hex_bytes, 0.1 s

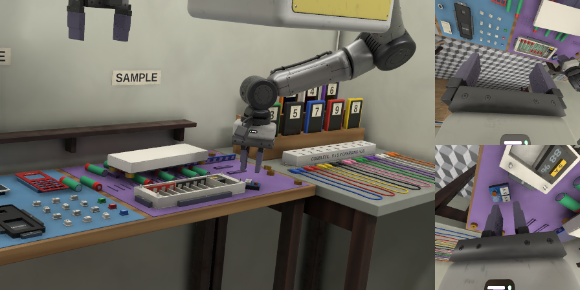R 111 357 1387, 0 100 0, -99 0 17, 23. L -224 73 1202, 0 100 0, 68 0 73, 94. Base. Camera 405, 2 22 98, 100 -9 0

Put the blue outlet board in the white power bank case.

8007F9834800800800C20800800800800800800000800800800
